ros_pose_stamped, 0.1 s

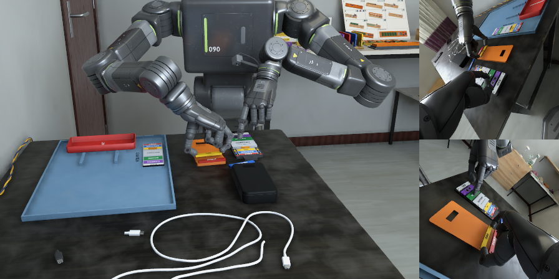R 542 -35 768, 0 0 -100, -27 96 0, 34, tips 17 14 113, 16 82 113, 6 45 63, -10 43 56, -22 42 51. L 366 78 770, -2 -1 -100, -93 37 2, 0, tips 33 -77 94, 29 -110 121, 6 -41 64, -10 -37 59, -22 -37 55. Base. Camera 1502 32 1161, -94 -6 -35, -6 100 -1
right_pose: {position: {x: 0.5422, y: -0.0355, z: 0.7681}, orientation: {x: 0.134, y: -0.991, z: -0.001, w: 0.002}}
right_gripper: {position: 0.0345}
right_thumb: {thumb_x: 0.0170, thumb_y: 0.0141, thumb_z: 0.1134}
right_index: {index_x: 0.0164, index_y: 0.0825, index_z: 0.1127}
right_middle: {middle_x: 0.0064, middle_y: 0.0446, middle_z: 0.0628}
right_ring: {ring_x: -0.0100, ring_y: 0.0427, ring_z: 0.0560}
right_little: {little_x: -0.0222, little_y: 0.0422, little_z: 0.0506}
left_pose: {position: {x: 0.3656, y: 0.0775, z: 0.7696}, orientation: {x: 0.561, y: -0.828, z: -0.004, w: 0.012}}
left_gripper: {position: 0.0000}
left_thumb: {thumb_x: 0.0331, thumb_y: -0.0774, thumb_z: 0.0945}
left_index: {index_x: 0.0289, index_y: -0.1103, index_z: 0.1213}
left_middle: {middle_x: 0.0056, middle_y: -0.0405, middle_z: 0.0642}
left_ring: {ring_x: -0.0098, ring_y: -0.0372, ring_z: 0.0589}
left_little: {little_x: -0.0221, little_y: -0.0375, little_z: 0.0547}
base: {forward: 0.0000, left: 0.0000, turn_left: 0.000}

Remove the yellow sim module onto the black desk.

right_pose: {position: {x: 0.5426, y: -0.0353, z: 0.7678}, orientation: {x: 0.134, y: -0.991, z: -0.001, w: 0.002}}
right_gripper: {position: 0.0362}
right_thumb: {thumb_x: 0.0181, thumb_y: 0.0133, thumb_z: 0.1164}
right_index: {index_x: 0.0175, index_y: 0.0851, index_z: 0.1157}
right_middle: {middle_x: 0.0064, middle_y: 0.0447, middle_z: 0.0627}
right_ring: {ring_x: -0.0102, ring_y: 0.0429, ring_z: 0.0568}
right_little: {little_x: -0.0218, little_y: 0.0422, little_z: 0.0505}
left_pose: {position: {x: 0.3594, y: 0.0806, z: 0.7537}, orientation: {x: 0.558, y: -0.828, z: -0.045, w: 0.030}}
left_thumb: {thumb_x: 0.0333, thumb_y: -0.0776, thumb_z: 0.0944}
left_index: {index_x: 0.0269, index_y: -0.0871, index_z: 0.1262}
left_middle: {middle_x: 0.0057, middle_y: -0.0403, middle_z: 0.0647}
left_ring: {ring_x: -0.0097, ring_y: -0.0372, ring_z: 0.0595}
left_little: {little_x: -0.0216, little_y: -0.0375, little_z: 0.0546}
base: {forward: 0.0001, left: 0.0001, turn_left: 0.000}
